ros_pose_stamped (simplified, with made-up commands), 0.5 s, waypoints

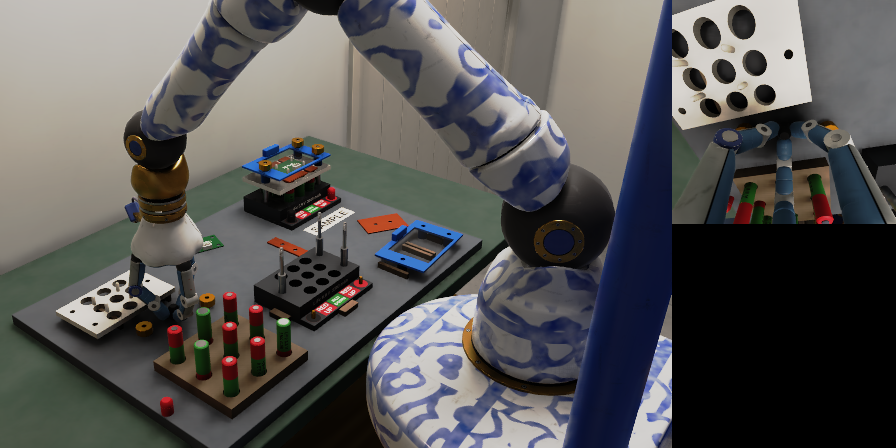R 512 144 37, -1 0 -100, -66 -75 0, 11, tips 0 -15 146, 12 9 147, -9 6 144. Base. Camera -161 666 630, 53 -70 -48, -79 -61 2
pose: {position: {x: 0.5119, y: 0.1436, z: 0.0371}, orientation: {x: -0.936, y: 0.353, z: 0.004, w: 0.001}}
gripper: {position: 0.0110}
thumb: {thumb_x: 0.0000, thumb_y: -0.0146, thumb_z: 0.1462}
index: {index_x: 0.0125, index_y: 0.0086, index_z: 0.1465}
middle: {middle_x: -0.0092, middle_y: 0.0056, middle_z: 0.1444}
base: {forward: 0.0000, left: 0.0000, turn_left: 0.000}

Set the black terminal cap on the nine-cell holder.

pose: {position: {x: 0.4876, y: 0.1264, z: 0.1037}, orientation: {x: -0.940, y: 0.341, z: 0.001, w: -0.002}}
gripper: {position: 0.0000}
thumb: {thumb_x: 0.0000, thumb_y: -0.0124, thumb_z: 0.1453}
index: {index_x: 0.0096, index_y: 0.0045, index_z: 0.1449}
middle: {middle_x: -0.0087, middle_y: 0.0055, middle_z: 0.1442}
base: {forward: -0.0001, left: 0.0000, turn_left: 0.000}
